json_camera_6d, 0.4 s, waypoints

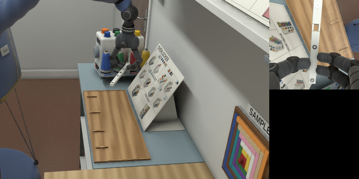R -45 -100 1765, -9 89 44, -96 -19 20, 11, tips 0 -18 158, 15 15 160, -15 15 159. Base. Camera 905, 8 -89 -45
{"arm": {"position": [-0.045, -0.100, 1.765], "rotation": [-0.267, 0.406, -0.874, -0.960, -0.193, 0.203], "gripper": 0.011, "thumb": [0.000, -0.018, 0.158], "index": [0.015, 0.015, 0.160], "middle": [-0.015, 0.015, 0.159]}, "base": [0.000, 0.000, 0.000]}

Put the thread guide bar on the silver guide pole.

{"arm": {"position": [-0.052, -0.139, 1.790], "rotation": [0.182, 0.452, -0.874, -0.979, 0.000, -0.204], "gripper": 0.000, "thumb": [0.000, -0.011, 0.155], "index": [0.015, 0.006, 0.155], "middle": [-0.015, 0.008, 0.155]}, "base": [0.000, 0.000, 0.000]}
